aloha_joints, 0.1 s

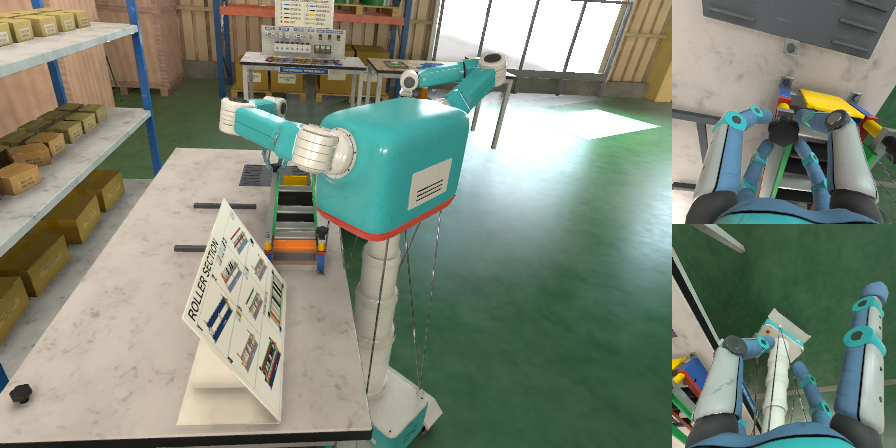R joints 53 117 -52 136 -72 75 43, 273 -423 1067, 1 1 -100, -99 12 -1, 32, tips 0 -23 123, 92 0 112, 0 23 123, -94 0 111. L joints 91 23 -82 71 -85 81 -9, 501 26 984, 0 -1 -100, 27 -96 1, 39, tips 0 26 123, 26 0 123, 0 -27 123, -27 0 123. Torso joints 498. Base. Camera -653 960 1586, 58 -65 -49, -72 -69 6
[1.582, 0.398, -1.439, 1.243, -1.486, 1.410, -0.153, 0.31, 0.000, 0.026, 0.123, 0.026, 0.000, 0.123, 0.000, -0.027, 0.123, -0.027, 0.000, 0.123, 0.922, 2.035, -0.914, 2.375, -1.257, 1.307, 0.755, 0.25, 0.000, -0.023, 0.123, 0.092, 0.000, 0.112, 0.000, 0.023, 0.123, -0.094, 0.000, 0.111, 0.498, 0.000, 0.000, 0.000]

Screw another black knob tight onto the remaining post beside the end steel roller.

[1.588, 0.395, -1.447, 1.233, -1.473, 1.407, 0.319, 0.31, 0.000, 0.026, 0.123, 0.026, 0.000, 0.123, 0.000, -0.026, 0.123, -0.027, 0.000, 0.123, 0.922, 2.034, -0.914, 2.375, -1.257, 1.307, 0.755, 0.26, 0.000, -0.022, 0.123, 0.096, 0.000, 0.108, 0.000, 0.023, 0.123, -0.097, 0.000, 0.108, 0.498, 0.000, 0.000, 0.000]
